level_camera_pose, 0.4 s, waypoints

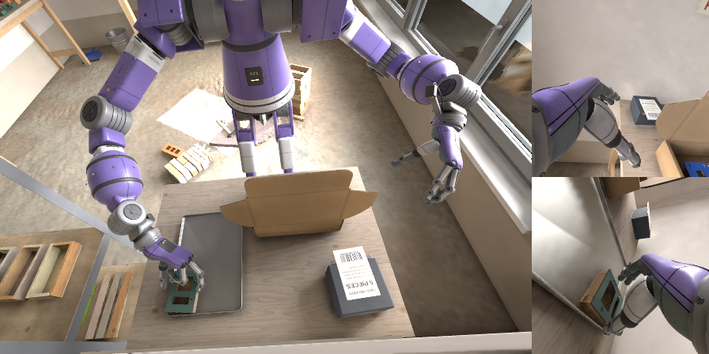R -290 644 127, -3 74 -67, 100 0 -4, 81, tips 15 -1 124, 24 95 126, 6 95 125, -10 40 66. L 300 500 322, -65 71 -27, -30 9 95, 96, tips 15 12 123, 21 -106 124, 4 -106 125, -13 -107 122. Base. Camera 690, -9 81 58, 99 10 0
R427661282497574433600500496081t500500500i500500500m500500500r500500500 L575625330435571473470509595096t500500500i500500500m500500500r500500500 B500500500

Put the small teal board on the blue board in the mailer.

R427667280497574433600500496081m500499500
